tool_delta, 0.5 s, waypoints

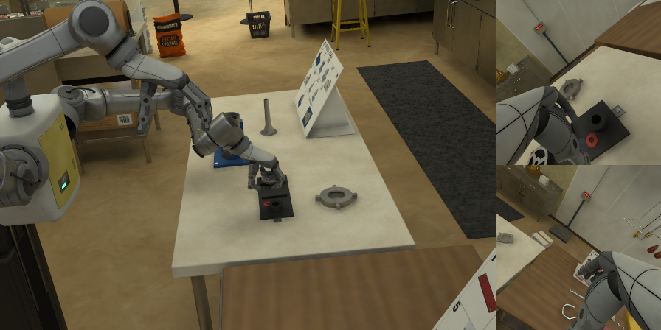R -182 405 1007, 0 100 0, 100 0 1, 104, tips 9 -10 133, 25 112 135, 7 113 135, -11 113 131. L -27 851 1514, 0 100 0, -100 0 0, 18, tips 16 -27 122, 18 -74 124, 7 -47 80, -11 -44 71. Base. Camera 1794, -4 45 89, 100 10 0

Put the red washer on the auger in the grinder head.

R501500499 L499501552500500497499t500500500i500501500m500500500r500500500 B500500500
